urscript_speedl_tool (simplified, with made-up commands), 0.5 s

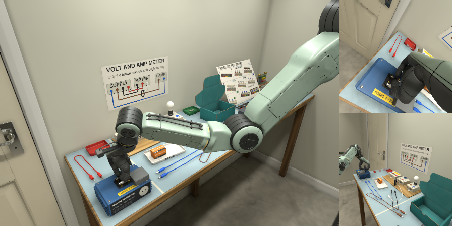R -181 505 533, 12 98 -15, -62 19 76, 4, tips 22 40 128, 24 74 130, 8 52 90, -13 48 80. Base. Camera 572, -1 43 90, 100 2 0

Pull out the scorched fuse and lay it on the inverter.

speedl(in_tool([0.001, 0.000, -0.005, 0.00, 0.00, 0.00]), a=5)
rq_move(255)
set_thumb([0.000, 0.009, 0.001])
set_index([0.002, -0.017, 0.000])
set_middle([0.000, 0.000, 0.000])
set_ring([0.000, 0.000, 0.000])
set_base([0.000, 0.000, 0.000])
